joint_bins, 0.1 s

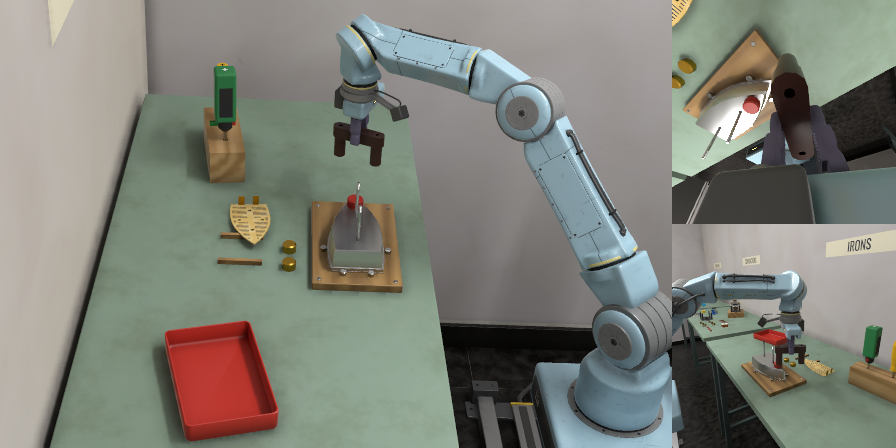R joints 51 39 26 55 -51 108 -38, 527 -379 163, -1 0 -100, -43 -90 1, 24. Torso joints 373. Base. Camera 666 1386 1165, -5 -83 -56, -100 2 6

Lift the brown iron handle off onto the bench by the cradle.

133 132 133 137 130 113 110 0 128 128 128 128
